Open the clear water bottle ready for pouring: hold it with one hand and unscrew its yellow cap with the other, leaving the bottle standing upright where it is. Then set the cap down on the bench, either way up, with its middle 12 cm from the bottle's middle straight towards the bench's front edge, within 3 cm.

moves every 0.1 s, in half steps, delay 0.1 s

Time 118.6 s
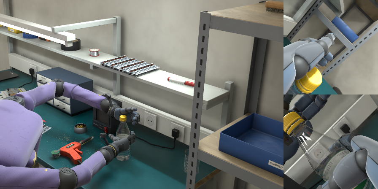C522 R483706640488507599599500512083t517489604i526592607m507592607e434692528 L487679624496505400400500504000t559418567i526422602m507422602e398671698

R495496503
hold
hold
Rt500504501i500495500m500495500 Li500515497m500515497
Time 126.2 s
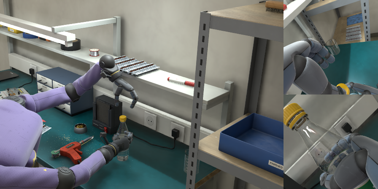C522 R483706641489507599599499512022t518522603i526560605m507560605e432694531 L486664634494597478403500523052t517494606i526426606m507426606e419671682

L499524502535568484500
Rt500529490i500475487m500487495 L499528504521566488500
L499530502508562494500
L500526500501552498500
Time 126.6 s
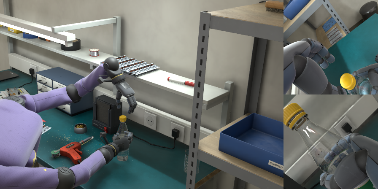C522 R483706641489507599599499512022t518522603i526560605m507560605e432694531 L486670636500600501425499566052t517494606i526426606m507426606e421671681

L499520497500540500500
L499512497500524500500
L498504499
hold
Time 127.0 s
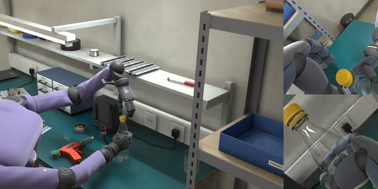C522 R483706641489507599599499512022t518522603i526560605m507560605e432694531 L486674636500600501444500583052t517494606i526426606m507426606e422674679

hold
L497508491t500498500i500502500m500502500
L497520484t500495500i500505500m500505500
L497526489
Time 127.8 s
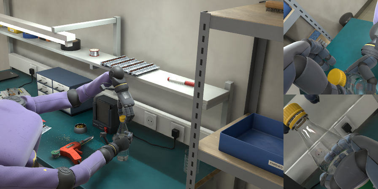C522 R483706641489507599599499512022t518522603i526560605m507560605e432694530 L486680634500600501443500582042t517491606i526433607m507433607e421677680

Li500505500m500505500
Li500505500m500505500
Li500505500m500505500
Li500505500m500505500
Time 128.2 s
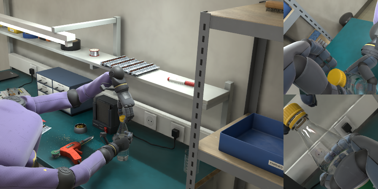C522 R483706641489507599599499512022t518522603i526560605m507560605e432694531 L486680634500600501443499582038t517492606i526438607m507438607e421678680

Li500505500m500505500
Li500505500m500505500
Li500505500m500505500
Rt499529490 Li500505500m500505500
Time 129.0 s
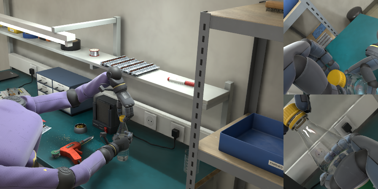C522 R483706642488507599599499512022t517522603i526559605m507560605e432694531 L486680634500600501427499569027t516493606i526450607m507450607e420678681

L499498497501402498500t501489500i500505498m500503499
L499496497501402498500t502477497i500512494m500507497
L499496497500402500500t503467492i500519489m500511494
R497508495 L497496495500402500500t504466491i500521487m500513493e532474468
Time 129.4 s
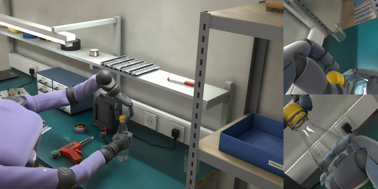C522 R483706641489507599599499511022t517522603i526559605m507559605e432694530 L486680634500600500400500503023t516489606i526450607m507450607e418676683

L497496491500406500500t503468491e530448468
L497496491500414500500m500513494e526434467
Rt504532487i500477490m500490497 L496496492500422500500i500522487e522436465
L498498493500426500500t502470492e520428460
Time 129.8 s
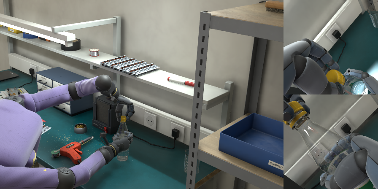C522 R483706641489506599599499511022t517522603i526559605m507559605e433694530 L486680634500600500420500439022t517487606i526449607m507449607e424666677

L499498491499428502500e513408454
L497498491499426502500e510406446
L496498492500418500500e512412432
L498498493500410500500e512422415
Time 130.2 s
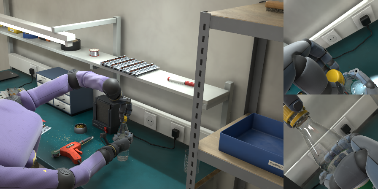C522 R484706640489506599599499511021t520523602i526560605m507560605e432695530 L486680635500600500465501406022t518487606i526449607m507449607e426648668

Rt501530488i500476488m500489496 L498496493498432499500e512452434
L499496491498470499500
L498496493
Lt500470492m500515493
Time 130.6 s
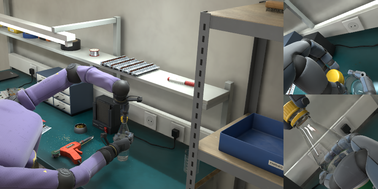C522 R484706640489505599599499511021t520523602i526560605m507560605e432695530 L486679635500600501503501400022t518487606i526449607m507449607e427637657

Rt500530488 Lt500473494i500521489m500514494
L499496491497498501500t500487499i500510496m500506498
L499494491497496501500t500501500i500499500m500499500e505496485
Lt500502500i500497500m500497500e501490485
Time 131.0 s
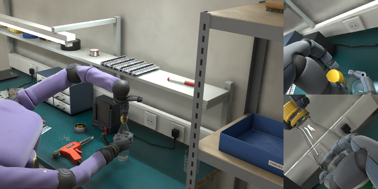C522 R484706640489506599599499511021t520524602i526560605m507560605e432695530 L486679635500600501505501400023t518488606i526449608m507449608e427637657

Rt499530489 Lt500504499i500496499m500496499
Lt500509499i500486498m500486498e499492489
L500496494498506499500t500506500i500486499m500483498
L500496494498534499500t499500500i500490499m500484497e482472504
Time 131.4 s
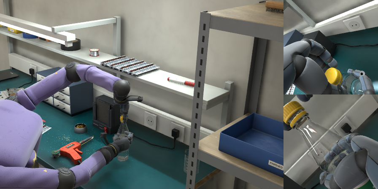C522 R483706641488506599599499512021t518523603i526560605m507560605e433694530 L486679634500600500505500400041t518493605i526437607m507437607e427635656

L499498497497570501500t499496500m500491498
L496496499499592502500m500499500e459486558
L498500499499596502500t500497500m500502500
L499498497499598502500
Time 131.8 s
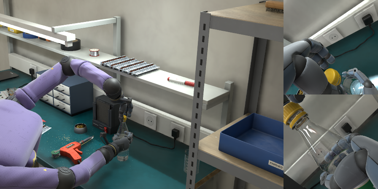C522 R483706641489507599599499512021t518523603i526560605m507560605e432694531 L486679634500600500453500412047t517491605i526428606m507428606e420630663

L499500497499598502500m500501500
L499498497498598499500
L498500499497596501500
L498498499499592502500
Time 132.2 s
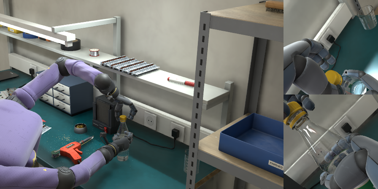C522 R483706641489507599599499512021t518523603i526560605m507560605e432694531 L486679634500600500406500466044t517490605i526430606m507430606e411636679

L499498497500588500500e480534533
L498498499500584500500
L498500499500582500500
L499500497500580500500e515542507
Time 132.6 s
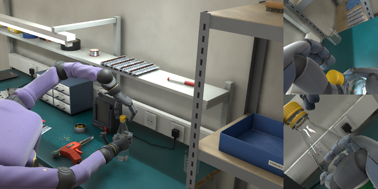C522 R483706641489507599599499511021t518523603i526560605m507560605e432694531 L486679634500600500404500530044t517490605i526430606m507430606e406644687

L499498497500582500500e528556497
L501498498500582500500e543562485
L499500497500564500500e537552483
L499500497500530500500t499499500
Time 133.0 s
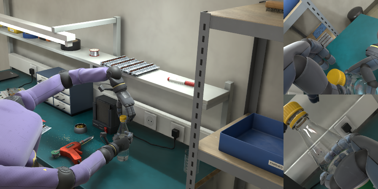C522 R483706641489507599599499511021t518523603i526560605m507560605e432694531 L486679634500600500437500578045t517490605i526430606m507430606e411655688

L498496499
Rt499530488m500488496 L498494499501500498500
Lt500498500i500501500m500501500
Lt500495500i500505500m500505500
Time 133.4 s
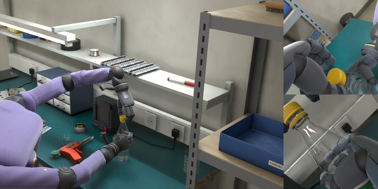C522 R483706641489507599599499511021t518523602i526560605m507560605e433693530 L486679634500600500443500582044t517490605i526430606m507430606e413658687

hold
Lt500501500i500505500m500505500
L499500497t500501500i500505500m500505500
Li500505500m500505500
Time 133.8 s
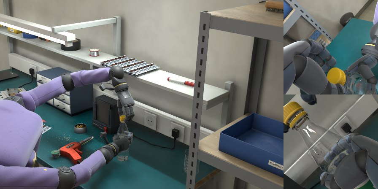C522 R483706641489507599599499511021t518523602i526560605m507560605e433693530 L486679634500600500443500582038t517489605i526435606m507435606e413658687

Li500505500m500505500
Li500505500m500505500
Li500505500m500505500
Li500505500m500505500
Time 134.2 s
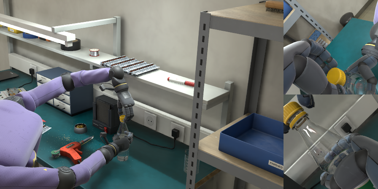C522 R483706641489507599599499511021t517523602i526560605m507560605e433693530 L486680634500600500443500582032t517489606i526442606m507442606e413658687

Li500505500m500505500
Li500505500m500505500
Li500499500m500505500
L498498499500480500500i500499500m500505500
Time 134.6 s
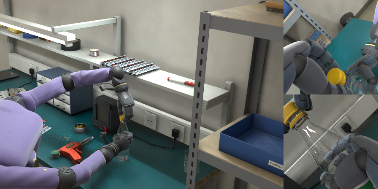C522 R483706641489507599599499511021t517523602i526560605m507560605e433693530 L486680634500600500443500582027t517490606i526447607m507447607e413658687

L498498499502444501500m500505500
L498496499503422499500
L498496499501416498500m500506500
Rt499529489 L498496499501414498500t501491500i500504499m500502499e495472496
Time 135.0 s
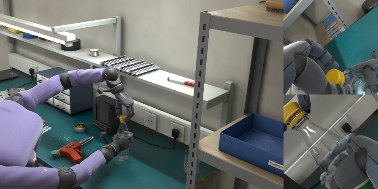C522 R483706641489507599599499511021t517523602i526560605m507560605e433693530 L486680634500600501414500551027t516490606i526447607m507447607e410657689

L499496497500412500500t501482498i500510496m500506498
L499496496500412500500t502474495i500516492m500509496
L499496496500408500500t503473493i500518491m500510495
L497496495501404498500t503472493i500519491m500512495
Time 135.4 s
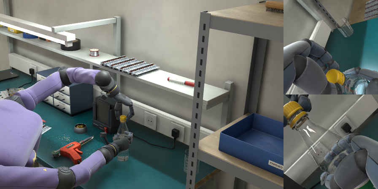C522 R483706641489507599599499511021t517523602i526560605m507560605e432694530 L486680634499600501401500488023t516487606i526448607m507448607e411651687

L498496493501402498500e547470442
L498496493500402500500i500519490
L498498493500404500500e541454423
L498498493500402500500e532434410
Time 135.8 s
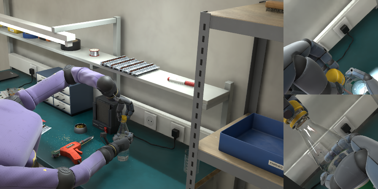C522 R484706641489506599599499511021t517523602i526560605m507560605e432694530 L486680635500600500434500425022t516486606i526448607m507448607e419645676

L498498493500402500500e525430401
L500496494500404500500e526454403
L498494493500434500500
L498492493498474499500e509490467
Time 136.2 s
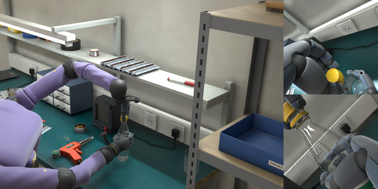C522 R484706641489506599599500511021t518523602i526560605m507560605e433694530 L486679635500600501497501400022t516486606i526448607m507448607e424632657

L498486493e500486481
L501478492e497486484
L501472492497500501500e499488483
L499470496
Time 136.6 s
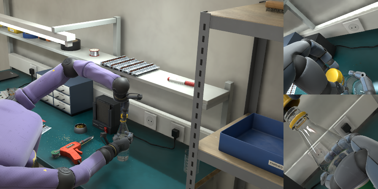C522 R483706641489506599599500511021t517523602i526560605m507560605e432694530 L486676634500600500503500400021t516485606i526448607m507448607e424629653

L497470497
L497476497
L499486497
hold
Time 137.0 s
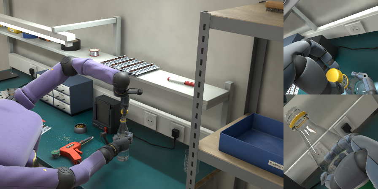C522 R483706641489507599599499511021t517523602i526560605m507560605e432694531 L486671634499600500503500400022t517486606i526448607m507448607e423627652

hold
hold
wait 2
L499500502
hold
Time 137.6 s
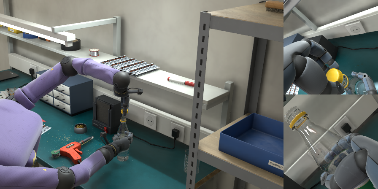C522 R483706641489507599599499511021t517523602i526560605m507560605e432694531 L486671634499600500503500400022t517486606i526448607m507448607e423627651

hold
hold
R494506498t499518495i500485494m500493498 L496496494
R494504498t500503499i500497499m500499499 L494496487500502500500
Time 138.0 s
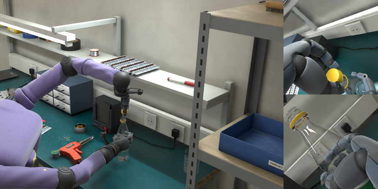C522 R483706641489507599599499511021t517523602i526560605m507560605e432694531 L486671634499600500503500400022t517486606i526448607m507448607e423627652

R495500496t500499500i500502500m500502500 L492492478503504499500
R493498496t500498500i500503500m500503500 L489490471504506499500
R492496497t499494501i500507500m500507500 L484486465504506499500
R494494498t499478502i500521500m500521500 L480486464506506500500
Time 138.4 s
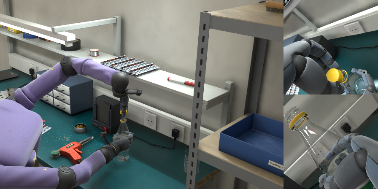C522 R483706641489507599599500511030t518518603i526564605m507564605e433693530 L485670630500600501500501400022t517486606i526448607m507448607e423626650

Rt499470500i500532499m500530499 L477488463508508501500t500473493
R495494496t499471496i500532497m500524499 L476488465508508501500e493480470
R494494494t500487498i500512500m500511500 L475490466508508501500e488474466
R494494492t500498500i500500501m500500501 L472492470509508499500e490480473
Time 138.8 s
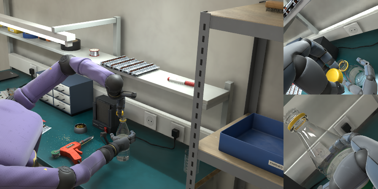C522 R483706641488507599599500512083t517490604i526593605m507593605e433693530 L480668623499600507495507400022t517486606i526448607m507448607e422623645

R497496491t500503502i500496502m500496502 L473496474509508499500e493488483
R499496489i500497501m500497501 L473498478508508501500
R499494485 L473500480508508501500
R499494477 L474504483507508498500
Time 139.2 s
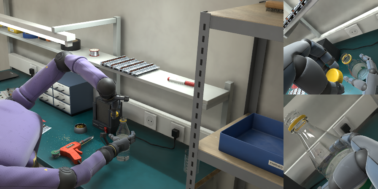C522 R483706640488507599599500512083t517488604i526593606m507593606e434692528 L475667617501599513488513402022t517486606i526448607m507448607e419618641

R501494465 L473506485507510498500
R502492450 L472510489508510501500
R503486434 L472518490508510501500
R508484420 L471526492508510501500
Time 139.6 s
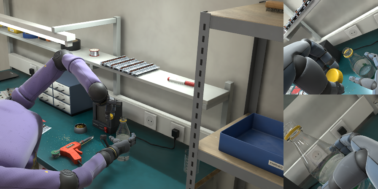C522 R484705632489507599599500511083t517489604i526592607m507592607e437691520 L470669615502598519482519404022t517486606i526448607m507448607e418617641

R512480409 L472534495506510500500
R519474401 L475544498504510501500
R529470400 L479554499502512501500
R539468403 L483566501499512502500e516518503
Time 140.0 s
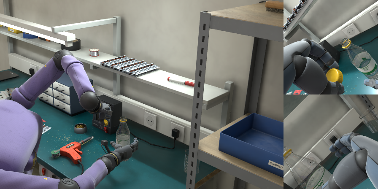C522 R487702613489507599599500511083t517489604i526592607m507592607e440687501 L464677614504597524474524406022t517486606i526448607m507448607e418618642

R544468407 L486578504497512503500
R544470413 L490586505492512504500
R541474427 L496596505488512504500
R536478444 L501600504482512504500e536564531
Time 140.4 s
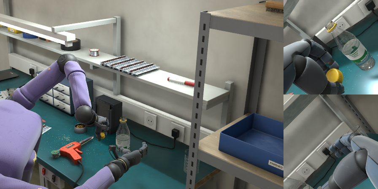C522 R497695593489507599599499511083t517489604i526592607m507592607e439687485 L462694614504598521465521409022t517486606i526448607m507448607e423623644

R526482460 L504600506479510506500e533568534
R513488475 L506594506477506505500e525562532
R504492487 L506584502482504504500e525562525
L504570499486502504500t499473493i500519491e521568524
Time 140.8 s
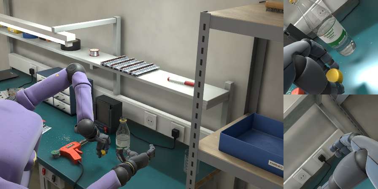C522 R503692583488507599599500512083t517489604i526592607m507592607e437690480 L463716615501600506458506409022t517486606i526448607m507448607e429636651

L502554501e519566519
L500540500e515548507
L500526500
L498514499
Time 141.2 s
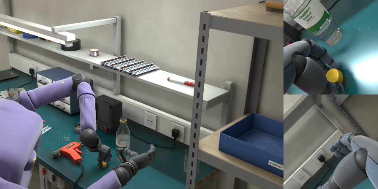C522 R503692583488507599599500512083t517489604i526592607m507592607e437690480 L464729615499600500457500410022t516486606i526448607m507448607e433648654

L498512499
hold
hold
Lt503471493
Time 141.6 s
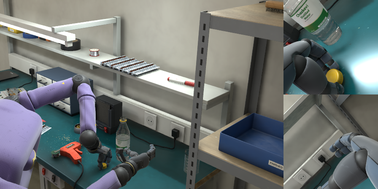C522 R503692583488507599599499512083t517489604i526592607m507592607e437690481 L464730615500600500458501409022t516487606i526449607m507449607e433649654

hold
hold
R501498503
hold
hold
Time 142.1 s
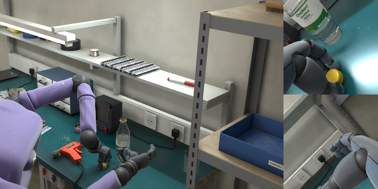C522 R503692583488507599599500512083t517489604i526592607m507592607e437690481 L464730615500600500458500409022t516487606i526449606m507449607e433649654

hold
L497506497t501485498i500509496m500505498
L497500497t500501500i500501500m500501500
Lt500502500i500498500m500498500
Lt499503499i500496500m500496500
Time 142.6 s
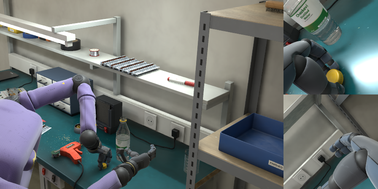C522 R503692583488507599599500512083t517489604i526592607m507592607e437690481 L464730615500600500458500409024t517488606i526449607m507449607e433649654

Lt500506499i500485500m500485500
L498496499t500515499i500471499m500472499
L497488501t501510500i500469498m500476500
L497476501t500501500i500475497m500487500
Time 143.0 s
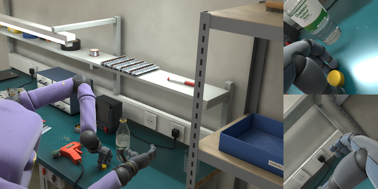C522 R503692583488507599599500512083t517489604i526592607m507592607e437690481 L464730614500600500457500410045t516496605i526435607m507435607e433649654

L496460499503500499500i500495499m500499500
L495444496505500497500t500496500i500503501m500504501
L492426491510500495500i500505501
L486414485518500491500e490450467
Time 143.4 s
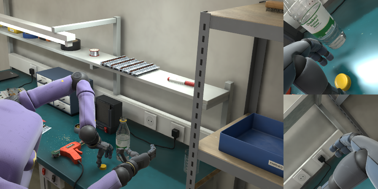C522 R503692583488507599599500512083t517489604i526592607m507592607e437690481 L464722614500600502457502410061t516498605i526420606m507420606e431645655

L478410478523500489500e489442450
L474414472525500489500t500499500e486438436
L470432469522500491500e483440431
L474452472517498493500e487460443
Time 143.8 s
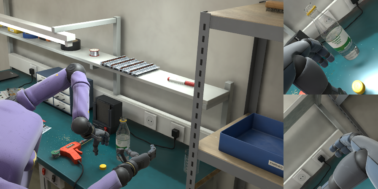C522 R503692583488507599599500512083t517489604i526592607m507592607e437690481 L460704610508598517458519411058t517497605i526423607m507423607e428632646

L484474484509498497500
L493492496503500499500
hold
hold
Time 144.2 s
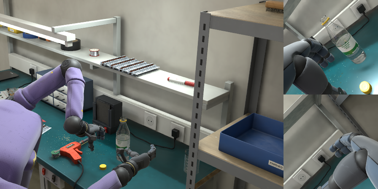C522 R503692583488507599599500512083t517489604i526592607m507592607e437690481 L456698607511596525459527413057t517496605i526423607m507423607e426626638

hold
hold
hold
hold
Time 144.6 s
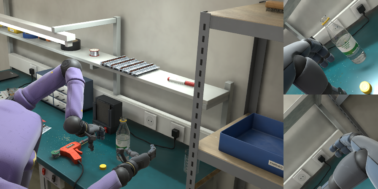C522 R503692583488507599599500512083t517489604i526592607m507592607e437690481 L456698607511596525459527413057t517496605i526423607m507423607e426626638

hold
hold
hold
hold
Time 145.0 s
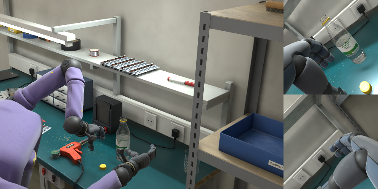C522 R503692583488507599599500512083t517489604i526592607m507592607e437690481 L456698607511596525459527413057t517496605i526423607m507423607e426626638

done
